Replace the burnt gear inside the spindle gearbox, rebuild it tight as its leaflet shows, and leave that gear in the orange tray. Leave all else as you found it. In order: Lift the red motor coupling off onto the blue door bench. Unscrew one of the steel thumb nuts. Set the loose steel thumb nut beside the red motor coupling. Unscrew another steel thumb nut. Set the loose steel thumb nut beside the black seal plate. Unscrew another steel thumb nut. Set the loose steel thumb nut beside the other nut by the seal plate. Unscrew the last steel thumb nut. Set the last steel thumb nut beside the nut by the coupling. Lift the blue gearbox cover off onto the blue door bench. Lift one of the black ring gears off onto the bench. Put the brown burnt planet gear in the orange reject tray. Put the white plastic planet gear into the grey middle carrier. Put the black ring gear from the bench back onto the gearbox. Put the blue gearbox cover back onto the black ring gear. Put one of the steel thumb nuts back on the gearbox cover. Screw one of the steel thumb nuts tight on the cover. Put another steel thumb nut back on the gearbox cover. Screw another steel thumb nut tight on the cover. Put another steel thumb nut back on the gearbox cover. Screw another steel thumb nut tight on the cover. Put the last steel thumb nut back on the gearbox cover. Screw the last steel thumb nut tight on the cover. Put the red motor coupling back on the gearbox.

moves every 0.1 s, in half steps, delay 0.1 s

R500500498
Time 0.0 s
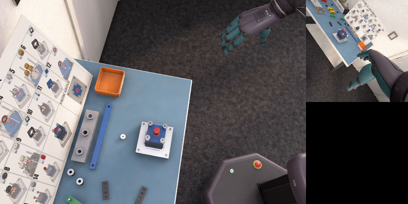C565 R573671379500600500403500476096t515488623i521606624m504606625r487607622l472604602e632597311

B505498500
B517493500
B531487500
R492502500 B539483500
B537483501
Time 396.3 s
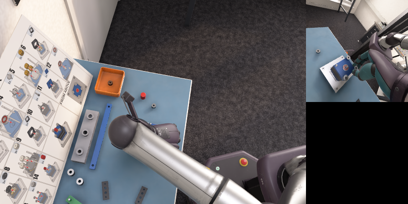C565 R514707316500600501597500524007t515535624i524557626m506558625r489543556l478542551e558642253

R502476500498504500500t501496500i500505500m500504500
R502468500498480500500m500504500
R502474502500432500500t500498500
R502486500500386500500i500502500r500499502l500499501
R504494499500358500500r500498506l501498505
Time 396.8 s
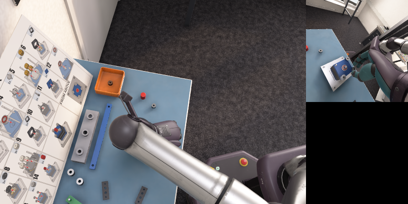C565 R514703316499600500592501540016t516531624i524562626m506562625r489543556l478542551e560640253

R504496499502346498500i499501500r500499504l500499503
R502498500502342498500r501497504l501499505
R500500500502342498500r501498504l501499504
R500502500502342500500
R502502498502344500500r500500502l500500502
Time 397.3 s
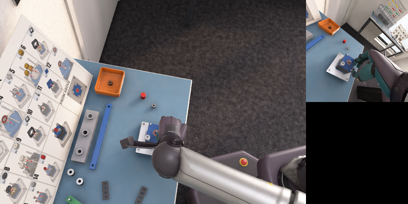C565 R514702317500600499509501600017t515531624i524563626m506562625r491539563l479539558e585622249

R502504498502352500500r500501501l500500501
R503504496500362500500r500501501
R500502498500386502500
R500498500499408504500r499500501
R502496500501426504500
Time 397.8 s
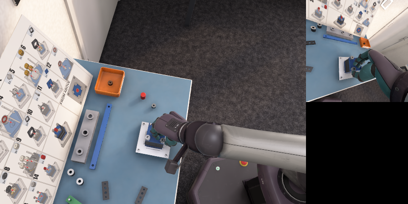C565 R514703316502600499423502564017t515531624i523563626m506562625r491540565l479539559e608607273

R502496500502432502500
R502496502502436502500
R502496502500434502500
R502496502500432502500
R500496502500430502500e484502527
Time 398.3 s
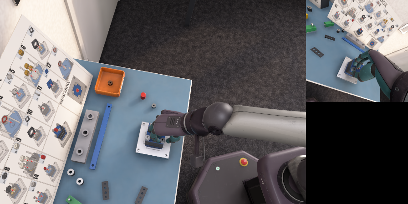C565 R515703316501600500402501522017t515531624i523563626m506562625r490540566l479539559e612605284

R498498502500430502500
R500498502500416502500
R500498500500392502500
R500498500500370502500
R500498500498354502500
